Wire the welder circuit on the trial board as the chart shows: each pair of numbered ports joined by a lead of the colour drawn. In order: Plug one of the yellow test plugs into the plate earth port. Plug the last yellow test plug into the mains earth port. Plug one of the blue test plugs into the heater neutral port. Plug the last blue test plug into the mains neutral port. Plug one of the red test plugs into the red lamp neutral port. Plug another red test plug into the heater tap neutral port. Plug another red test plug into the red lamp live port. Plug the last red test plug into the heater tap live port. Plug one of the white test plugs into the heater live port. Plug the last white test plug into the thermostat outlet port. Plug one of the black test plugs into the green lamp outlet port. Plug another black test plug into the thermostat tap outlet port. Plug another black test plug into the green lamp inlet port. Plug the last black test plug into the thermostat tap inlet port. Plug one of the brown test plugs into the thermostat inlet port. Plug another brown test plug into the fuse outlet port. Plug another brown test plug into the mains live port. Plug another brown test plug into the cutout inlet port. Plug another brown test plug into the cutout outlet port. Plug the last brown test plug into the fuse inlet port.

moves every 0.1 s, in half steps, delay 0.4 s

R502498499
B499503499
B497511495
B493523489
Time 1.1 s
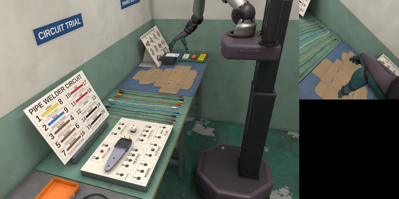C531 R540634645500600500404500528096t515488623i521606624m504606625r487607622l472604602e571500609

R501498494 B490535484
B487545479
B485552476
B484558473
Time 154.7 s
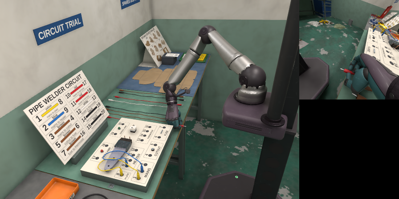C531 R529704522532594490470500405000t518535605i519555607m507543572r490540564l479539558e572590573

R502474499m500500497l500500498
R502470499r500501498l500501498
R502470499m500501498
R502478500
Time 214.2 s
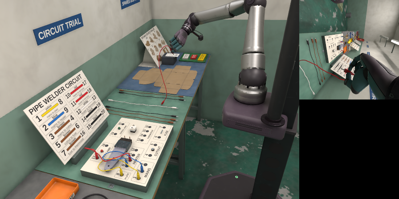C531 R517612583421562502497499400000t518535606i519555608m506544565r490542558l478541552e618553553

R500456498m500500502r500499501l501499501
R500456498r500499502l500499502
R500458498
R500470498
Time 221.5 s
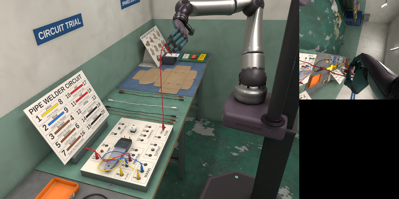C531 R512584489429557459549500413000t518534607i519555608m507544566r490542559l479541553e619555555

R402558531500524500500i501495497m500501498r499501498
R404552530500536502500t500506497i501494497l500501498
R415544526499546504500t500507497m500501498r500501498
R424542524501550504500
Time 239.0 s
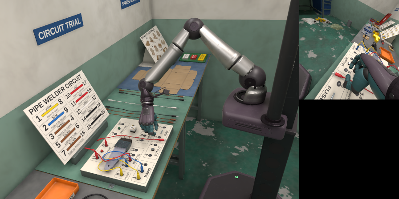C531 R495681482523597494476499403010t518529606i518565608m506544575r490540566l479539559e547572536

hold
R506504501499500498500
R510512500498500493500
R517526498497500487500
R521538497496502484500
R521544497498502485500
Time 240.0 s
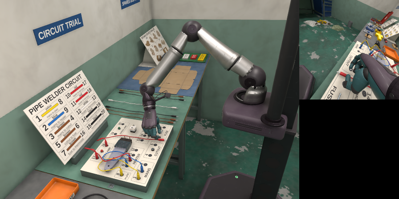C531 R499687482530595492475499403010t518529606i518565608m506544575r490540566l479539559e543577537

R502508500500500500500
hold
hold
R501500502
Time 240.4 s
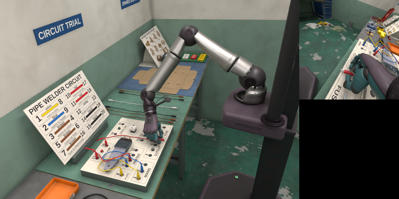C531 R500693482533594491475499403010t518529606i518565608m506544575r490540566l479539559e541581537

R501500504
hold
hold
Rt499499501
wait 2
Rt499504500i500495500
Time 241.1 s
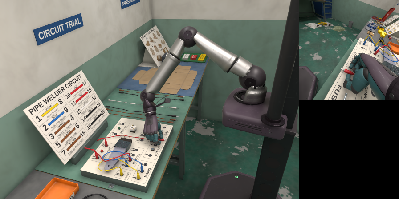C531 R500693482533594491475500403009t518530606i518565608m506544575r490540566l479539559e541581537

hold
Ri501495500
Rt500502500i501495500
Ri501495500
Rt500498500i500495500
Rt500498500i500499500
Rt500502499i500498498m500500499r500500499
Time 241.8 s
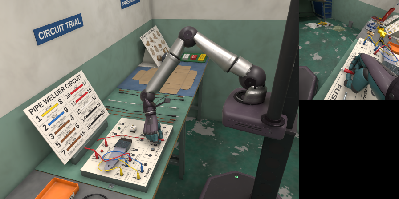C531 R500693482533594491475500403003t518534606i518560608m506544575r490540566l479539559e541581537

Rt501507497i501496497m500500497r500500497l500500497
Rt501508497i501495497
R504496501m500500497r500500497l501500497
R504490501t500504499i501496499m500500497r500500497l501501498
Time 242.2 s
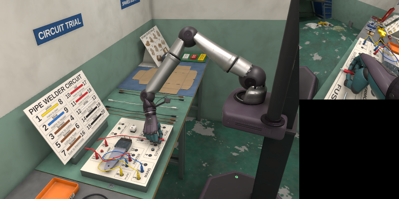C531 R500694482533594491475500403002t518533606i519556608m506544575r490540566l479539559e541581538

R502482500t500502500i500497500m500500497r500500497l501501498
R502476500t500502499m500500497r500500497l500500498
R502472500m500500497r500500497l500500498
R502470500t500504499i501496498m500500497r500501498l500501498
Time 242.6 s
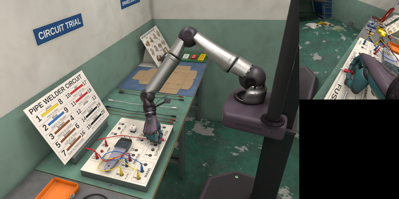C531 R500694482533594491475500403000t518535605i519555607m506544571r490540563l479539556e541581538

R504472501
hold
Rr499501499
hold
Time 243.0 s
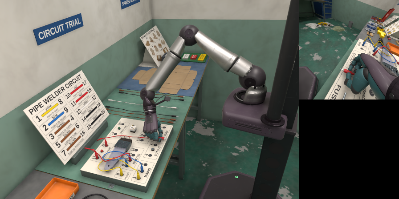C531 R500690482533594491475500403000t518535606i519555608m507544567r490540559l479540553e543578537

hold
R502490500499504506500
R502480500499510512500
R501464502499518522500
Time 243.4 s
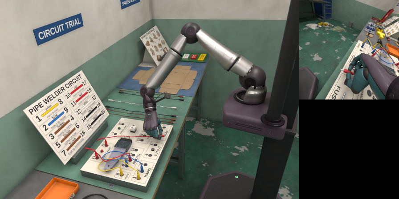C531 R500687482533594491475500403000t517535607i519555608m507544566r490541558l479541552e544576537

R503452505499524531500
R503446503500528535500
R505444503499528537500
R502446500499528537500
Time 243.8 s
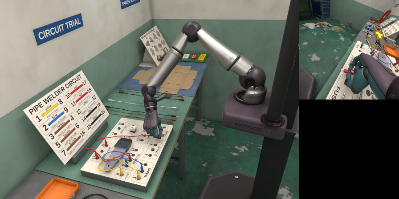C531 R500685482527596489471498404000t517535607i519555608m507544566r490542558l479541552e547573539

R500448500499526539500
R493454494498520541500
R486458490498514543500
R478468482497504545500
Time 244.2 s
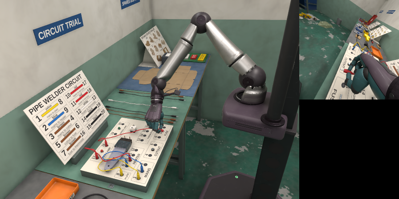C531 R499676483505599486457490410000t517535607i519555608m507544566r490542558l479541552e559565545

R468476478497496545500
R462486472499488545500
R454494468500482543500
R453500466500478541500t501505497i501495497m500501498r500501499
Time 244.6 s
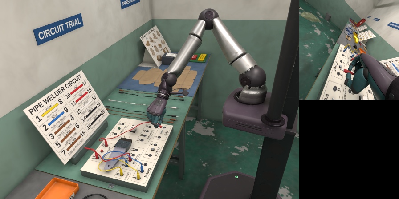C531 R496669481481597486453478415000t517535607i519555608m507544566r490542558l479541552e568567556

R451504465501476539500l500500499
R451506463501474539500t501506497
R451508465501474539500t501507497i501494497r500501499
R451508463501474539500i501493496m500500499r500501499l500501499
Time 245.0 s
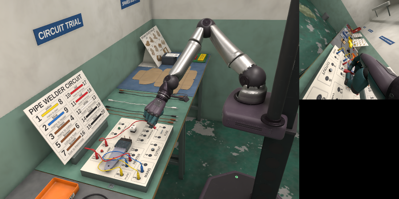C531 R488667476459590483467468411000t517535606i519555608m507544565r490542558l479541552e566583566

R453506466501474539500t501508496i501492496
R451506465501474539500t501509495i501491495
R451506465502474540500r500500499e467592492
R451508465501474539500e467590485
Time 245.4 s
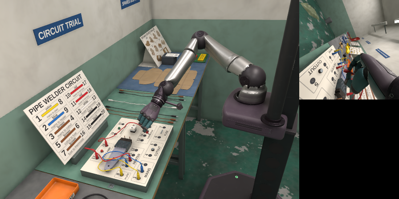C531 R478668470443579476489464408000t518535606i519555608m507545563r490543557l478541551e560600570

R452512468501474539500t501508496i502493496e467588482
R457522473500470535500i502492496
R464532479499468529500t501506497i501494497
R477538486500470518500t500504498i499496498
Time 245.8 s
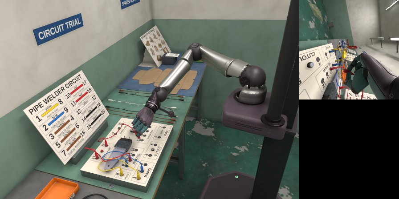C531 R469669463431565467511464407000t518536606i519555608m507545563r490543556l478542551e554615569

R489538495500474510500r500500501l500499501
R498526500m500500501
Ri501496498
Rl501500501
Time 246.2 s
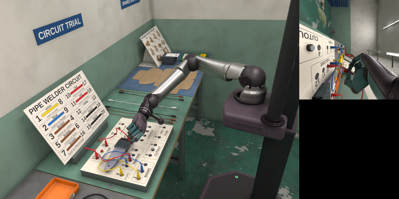C531 R462673459428553455533468411000t518535606i519555608m507545563r490543556l478542551e550628566

hold
hold
R502502499511500505500
R503506495522500510500
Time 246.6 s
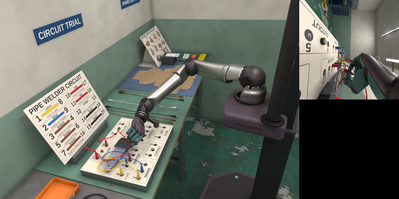C531 R462677458430551449540469414000t518535606i519555608m507545564r490543557l478541552e548631564

R504510491532500514500
R507512489533500515500
R507516489533500515500e482448481
R506518491530500514500e484458482
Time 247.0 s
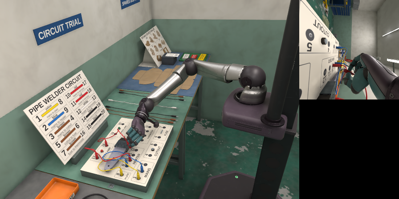C531 R462677458429552452540474412000t518535606i519555608m507545564r490543557l478541552e548629563

R503520495522500510500e489478487
R503516497e489490487
hold
hold
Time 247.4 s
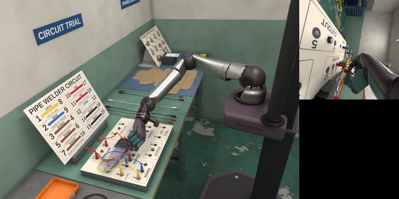C531 R462681457425554462542494409000t518535606i519555608m507545564r490543557l478541552e544620561

hold
hold
R505506503
R507510504
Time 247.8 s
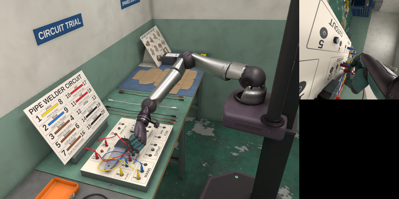C531 R462683456424555465542500409000t518535606i519555608m507545564r490543557l478541552e543618559

R509514504
R507510504
R505508503
R505506503
R505506503
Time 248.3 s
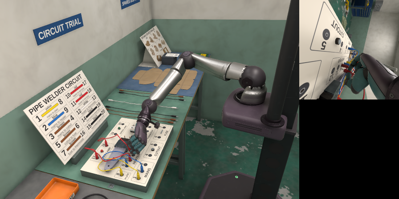C531 R463684457424555465542500409000t518535606i519555608m507545564r490543557l478541552e544619560

R506504501
R506504501
R506504501t501505498i501495497
R507504504t501506497i501494496l500500499
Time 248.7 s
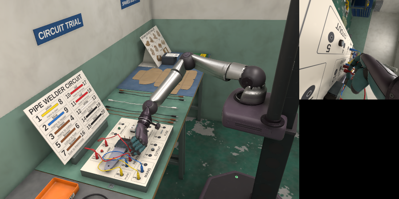C531 R464686457424555465542500409000t518535606i519555608m507545564r490543557l478541552e544621560

R511502507i501493496m500500499r500500499
R513504507t502507496i501492495
R513504505t502508496i502491495
R511504505t502509496
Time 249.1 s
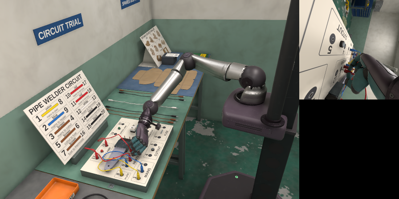C531 R464686457424555465542500409000t517535606i519555608m507545564r490543557l478541552e544621560

R509502504
R505504505
R501504504
R498506501504500491500
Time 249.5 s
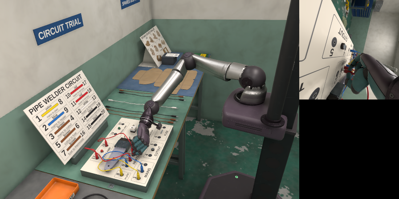C531 R466687458424555465542500409000t517535606i519555609m507545563r490543556l478541551e545621562

R498506500509500482500
R499506496513500474500
R501502496514500470500
R502502499514500468500
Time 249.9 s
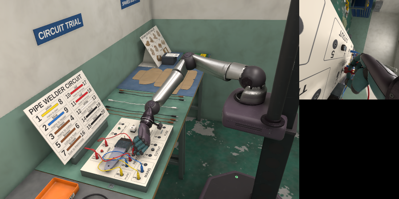C531 R466687459424555465542500409000t517535606i519556609m507545563r490543556l478541551e545621562

R501502502514500468500
R501502502512500478500
R501502502507500487500
hold
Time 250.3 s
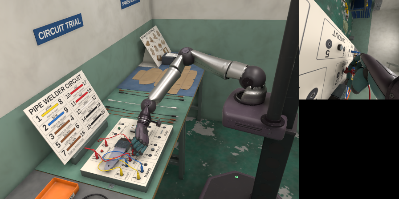C531 R466688458434569469542499409000t517535606i519556609m507545563r490543556l478541551e540609554

hold
hold
R503500503t502509496i501490494
Rt501505497i500495496m500500502r500499502l500500501
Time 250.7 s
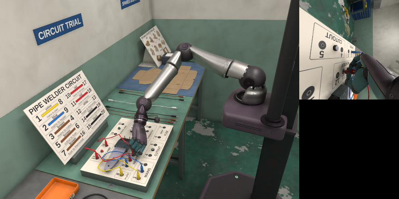C531 R466688458441576473542500409000t517535606i519556609m507545563r490543556l478541551e538603549

R504498501t501498500i499503498m500499506r500497504l501499503
R504498501500500498500t501493502i499509499m500497509r500498508l501498507
R502494499503504488500t501492502i499510499m500499504r500499508l500499504
R500492498508506475500t500494501i499507500m500500502r500500506
R499488496512510468500t500498499i500502500m500501504r500500504l500500502
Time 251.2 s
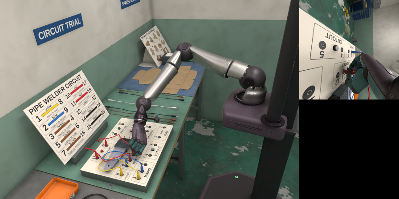C531 R466688459442577473542500409000t517535606i518556609m507545564r490542557l478541552e538603549

R499486498513512464500t500500499r500500503
R499486498514512462500
R497486497514512462500l501500501
R497486497514512462500m499501501
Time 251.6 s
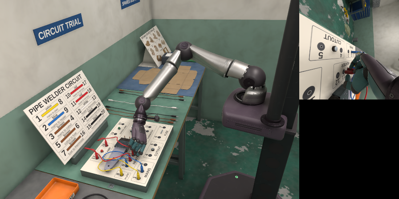C531 R466688459448582476540499408012t518528607i517566607m507543570r490540565l478540556e536599544

R497486497514512462500
R496486499514512462500
R497486497514512462500r500500499
R496486499514512462500
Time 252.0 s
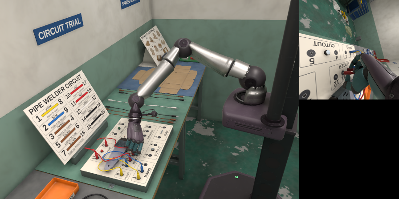C531 R467687458465593486533498406011t518528607i518566608m507543574r490540568l479539559e533593534

R497488497514510462500
R498492500509508473500r500500499
R500496500506504485500
hold
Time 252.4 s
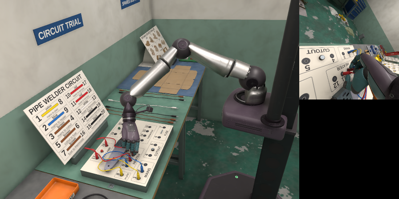C531 R467685458485599494526498404012t518528607i518566608m506544575r490540567l479539559e530592524

Rm501500500
hold
hold
R500500502t500505500i500495500
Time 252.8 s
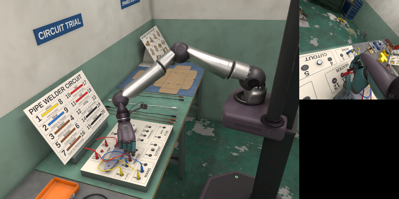C531 R466684458500600500522500402012t518528607i518566608m506544575r490540567l479539559e528594520

R497502503
Ri501495500
R498500501t500502500i501495500m499500500
Ri501495500
Rt500502500i500495500
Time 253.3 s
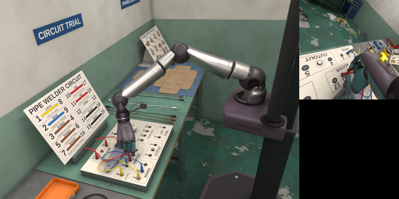C531 R466684459500600500522500402006t518532607i518562608m507544574r490540566l479539559e528594519

Rt500503500i500495500
R504498501t500503500i500495500
R508500502t500503500i501495500
R510502502t500499499i500499499
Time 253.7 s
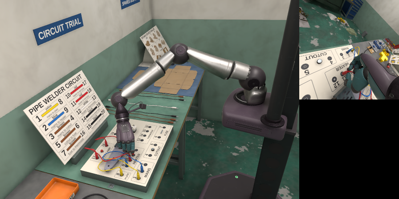C531 R465684459500600500522500402001t518534607i519556608m506544574r490540566l479539559e528595519

R510508502t500505497i501494497m500500499r500500498l500500499
R507512504t501510494i502490493m500500497r500500497l500500497
R501514502t502513493i503487492m500500497r500500497
R498516500m500500497r500500497l500500498
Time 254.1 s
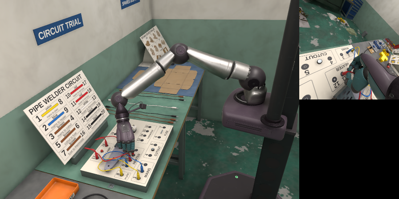C531 R466684459500600500522500402000t518536607i519553609m506544574r490540566l479539559e528594519

R500514498m500500497r500500497l501501498
R505514497m500500497r500500497l501501498
R510514500m500500497r500500497l500501498
R512514503
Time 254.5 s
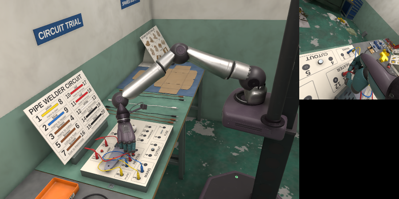C531 R466685459500600500522500402000t518536606i519553608m506544571r490540563l479540556e528595519

R509516506m500500497r500501497l500500498
R504512509
R502510509m500500497l500501498
R498510508r499501499
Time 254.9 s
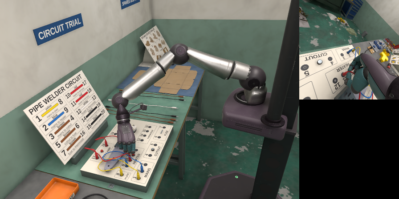C531 R467686458500600500522500402000t518536606i519553608m506544567r490540560l479541554e528595519

R499510504
R502512500m500501499r500501499
hold
hold
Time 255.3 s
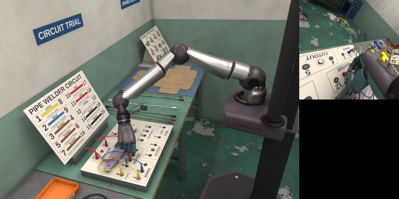C531 R466686459500600500522500402000t518536606i519553608m506544564r490541557l478542551e528596520

Rr499501499
hold
hold
R503506503t501511495i502490494m500500501r500501500
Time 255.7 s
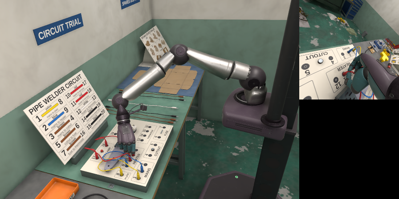C531 R466687459500600500522500402000t518536606i519553607m506545563r490542556l478542551e527596519

R503502503t500504498i500499498m500499505r500500503l501499503
R503500503t500496500i499509500m500499509r500498508l501497505
Rt499492502i498512500m500499506r500499506l500498504
Rt499490503i498512501m500500504r500499503
R504496499t500495501i499506501m500500504r500500502l500500502
R504488499m500501507r500500502
R504474499t500501499m500501507r500500502
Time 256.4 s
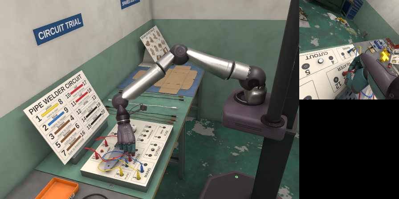C531 R466687459500600500522500402001t518535605i519558607m506543569r490541561l479540555e528596520

R502456500i500499500r500500502l501500502
R502440500
R502430500m500500499r500499501
R502428499m500500498l500500501
